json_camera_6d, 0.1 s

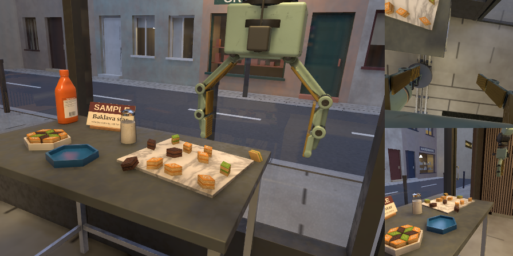R 114 32 503, -5 96 28, 91 16 -39, 176. Base. Camera 420, 5 -96 -28
{"arm": {"position": [0.114, 0.032, 0.503], "rotation": [0.416, -0.234, 0.879, 0.908, 0.158, -0.387], "gripper": 0.176}, "base": [0.000, 0.000, 0.000]}

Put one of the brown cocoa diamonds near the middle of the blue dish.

{"arm": {"position": [0.113, 0.032, 0.502], "rotation": [0.416, -0.239, 0.878, 0.908, 0.158, -0.387], "gripper": 0.176}, "base": [0.012, 0.000, 0.000]}
